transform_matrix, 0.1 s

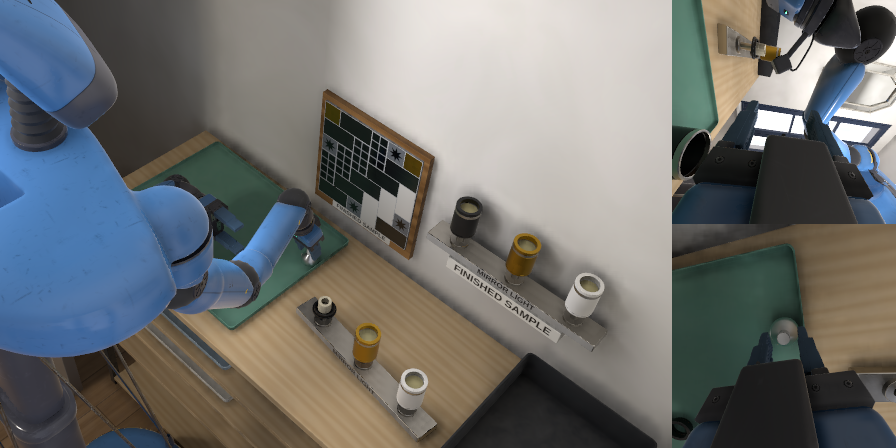R 644 -11 50, 30 0 -95, -1 -100 0, 38. L 470 70 164, 0 -100 1, 0 1 100, 71. Base. Camera -364 -881 1573, 54 42 -73, 68 -73 8
right matrix: 0.954 -0.012 0.298 0.644 -0.012 -1.000 -0.002 -0.011 0.298 -0.002 -0.954 0.050; gripper: 0.038
left matrix: 1.000 -0.002 0.002 0.470 0.002 0.006 -1.000 0.070 0.002 1.000 0.006 0.164; gripper: 0.071
base: 0.000 0.000 0.000

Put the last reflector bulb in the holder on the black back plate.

right matrix: 0.955 -0.012 0.296 0.645 -0.010 -1.000 -0.008 -0.010 0.297 0.005 -0.955 0.050; gripper: 0.013
left matrix: 1.000 -0.002 0.002 0.470 0.002 0.007 -1.000 0.070 0.002 1.000 0.007 0.164
